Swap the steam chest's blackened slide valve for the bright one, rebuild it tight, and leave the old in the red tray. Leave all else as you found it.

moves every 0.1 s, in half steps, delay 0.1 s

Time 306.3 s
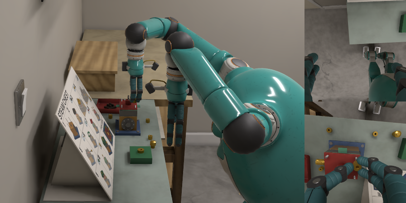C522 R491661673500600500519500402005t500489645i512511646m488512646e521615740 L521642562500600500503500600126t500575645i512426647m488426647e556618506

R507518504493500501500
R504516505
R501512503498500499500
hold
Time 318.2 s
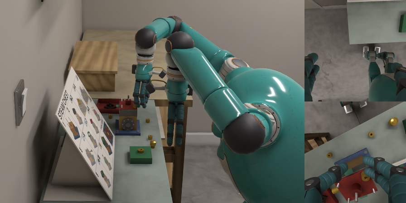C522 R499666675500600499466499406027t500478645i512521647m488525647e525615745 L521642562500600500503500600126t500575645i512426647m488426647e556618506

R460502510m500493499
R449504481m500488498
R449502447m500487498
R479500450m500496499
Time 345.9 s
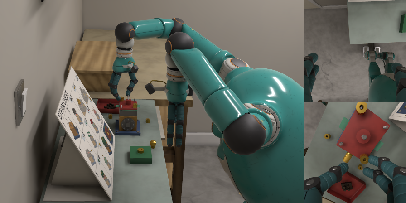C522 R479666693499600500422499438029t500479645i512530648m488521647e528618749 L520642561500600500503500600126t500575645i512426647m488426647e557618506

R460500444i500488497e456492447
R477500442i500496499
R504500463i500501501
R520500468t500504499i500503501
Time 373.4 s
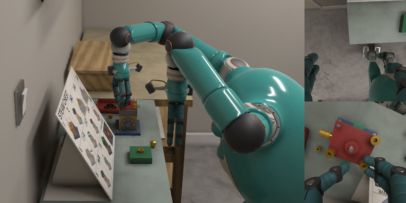C522 R477666675501600499546499411027t500481645i512525647m488523647e517618737 L521642562500600500503500600126t500575645i512426647m488426647e557618506

R472504485t500498500i500489498
R509502466i500486498
R547500451i500488497
R552496467i500496499
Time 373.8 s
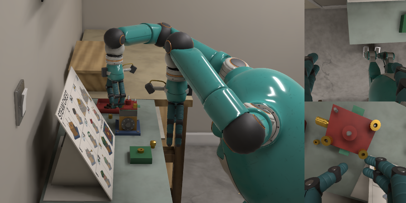C522 R474666670501600500545499411026t500478645i512522647m488521647e514619732 L520642562500600500503500600126t500575645i512426647m488426647e557618506

R539500496i500502500
R535502512
R532502517t500509498i500503501e515494522
R494500533t500512498
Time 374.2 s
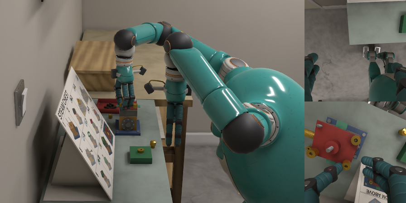C522 R482666668500600500546500411033t500470647i512519646m488521647e515618734 L520642562500600500503500600126t500575645i512426647m488426647e556618506

R451500548t500510498
R446502532t500503500
R464502503t500498500
R468500492t500497501
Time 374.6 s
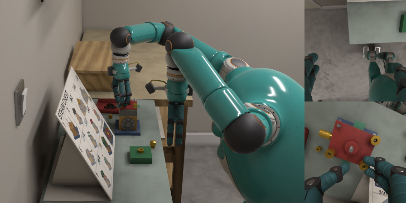C522 R477666675501600499546499411026t500481645i512526647m488523647e517619737 L521642562500600500503500600126t500575645i512426647m488426647e557618506

R472502485i500489498m500499500
R509502466i500487497
R547500451t500499500i500488497e496486482
R552498467i500496499
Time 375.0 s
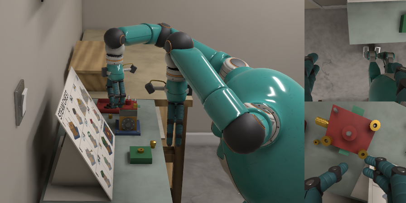C522 R474666670501600500545499411026t500478646i512522647m488521647e514619732 L520642562500600500503500600126t500575645i512426647m488426647e556618506

R539500496i500501501
R535500512i500503501
R533500518t500509498i500503501
R494500533t500512498
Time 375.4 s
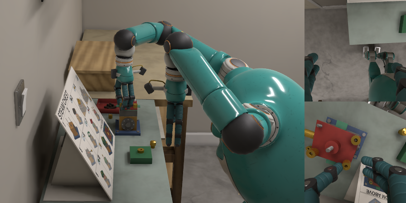C522 R482666668500600500546500411033t500470647i512519646m488521647e516617734 L520642562500600500503500600126t500575645i512426647m488426647e556618506

R449500548t500509498
R446502532t500502500
R465502506t500498500
R468502492
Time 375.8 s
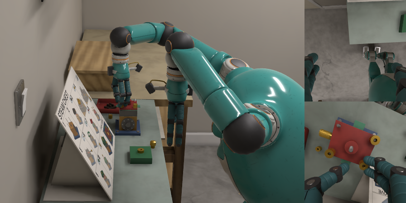C522 R477666675501600499546499411026t500481645i512526648m488523647e517619737 L521642562500600500503500600126t500575645i512426647m488426647e556618506

R472504485i500490498e488492475
R507502465i500487497e492488477
R547498451i500487497
R552498467i500496499
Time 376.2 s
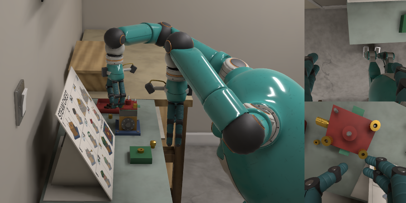C522 R474666670501600500546499411026t500478645i512523647m488521647e514618732 L520642562500600500503500600126t500575645i512426647m488426647e556618506

R537498495i500501501
R535502512i500503501
R537502516t500509499
R515500522t500511498
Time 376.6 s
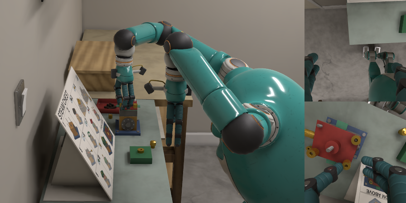C522 R482666668500600500546500411033t500470647i512519646m488521647e516618734 L520642562500600500503500600126t500575645i512426647m488426647e556618506

R486500531t500509498i500501500
R473502517t500502500
R474500497t500498501
R484500491t500497501
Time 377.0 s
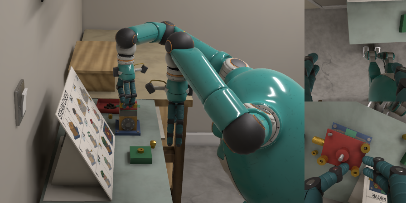C522 R481666672500600500546500411023t500481645i512521647m488521647e517619737 L521642562500600500503500600126t500575645i512426647m488426647e556618506

R496500495t500498500
hold
hold
R498500504
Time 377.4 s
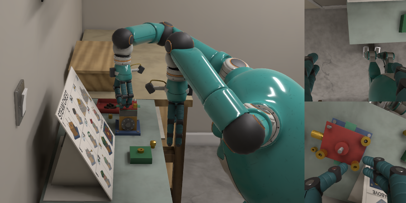C522 R480666671500600500546500411026t500478646i512521647m488521647e516619735 L521642562500600500503500600126t500575645i512426647m488426647e556618506

R493500508
R490500519500502500500
R486500526e508498511
R482500513e501494498
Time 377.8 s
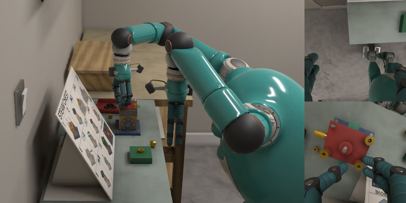C522 R478666673500600500545500411026t500478645i512521647m488521647e517619737 L521642562500600500503500600126t500575645i512426647m488426647e556618506

R476502498502500501500
R468502492i500494499
R469502486i500490498
R506502467i500486497
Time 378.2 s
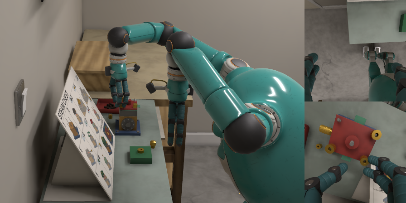C522 R475665674500600500546500411031t500478645i512531648m488521647e516619735 L521642562500600500503500600126t500575645i512426647m488426647e556618506

R547502451i500487497
R552498467i500496499
R537498495i500502501
R535500510t500505499
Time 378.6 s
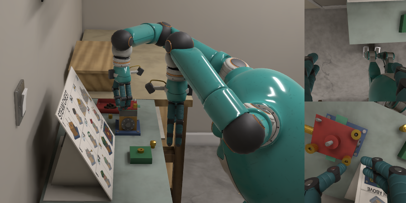C522 R479666666499600500545501411029t500473646i512517645m488521647e514618732 L521642562500600500503500600126t500575645i512426647m488426647e556618506

R533500515t500510498i500503501
R492500532t500512498
R449500548t500509498e508508518
R446502532t500502500e500500500
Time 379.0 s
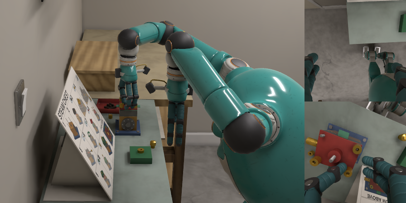C522 R483666671499600500545501411025t500478645i512520647m488521647e517618736 L521642562500600500503500600126t500575645i512426647m488426647e556618506

R465502506t500498500e492500486
R468500492
R470504484i500490498
R506502467t500499500i500487497
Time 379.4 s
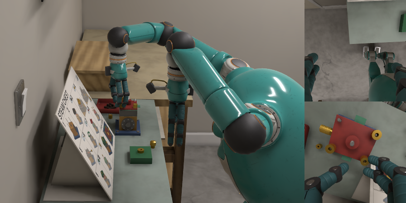C522 R475665674500600500546500411030t500479645i512531649m488521647e516619735 L521642561499600500503500600126t500575645i512426647m488426647e556618506

R547500451i500488497
R552498467i500496499
R537500495i500501501
R535502510i500503501
